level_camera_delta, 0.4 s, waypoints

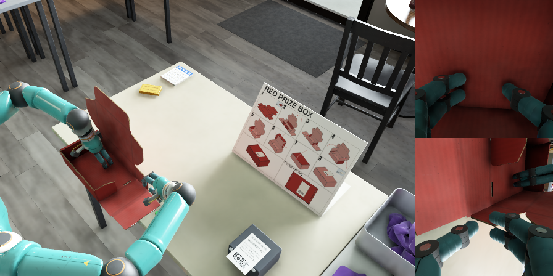R -182 1055 790, -54 61 58, -42 -79 44, 13, tips 0 -15 145, 12 15 147, -12 15 147. L -381 1092 942, 15 98 10, -67 3 74, 45, tips 0 32 146, 12 -30 146, -12 -31 147. Base. Camera 1913, 1 72 70, 100 -2 0

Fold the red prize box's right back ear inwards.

R500513566500500500501t500499500i500500500m500500500 L500512500500500501507t500500500i500489503m500500500 B500500500
